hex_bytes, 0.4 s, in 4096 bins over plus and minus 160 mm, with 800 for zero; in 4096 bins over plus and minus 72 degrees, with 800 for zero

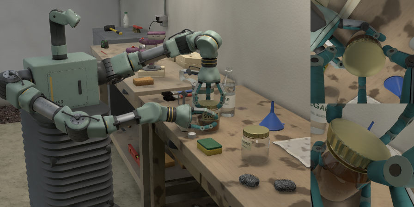R 208 612 1704, 97 17 15, 15 0 -99, 70, tips 0 -82 145, 12 19 151, -12 20 151. L 197 555 1726, 0 100 0, 8 0 100, 79, tips 0 52 147, 39 -23 147, -39 -23 146. Camera 664, -1 30 95, 100 2 0

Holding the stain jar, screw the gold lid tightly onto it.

8007FE8018008008009D880080080080080080080080080082780E802805800D108D2800800800800800800800800800
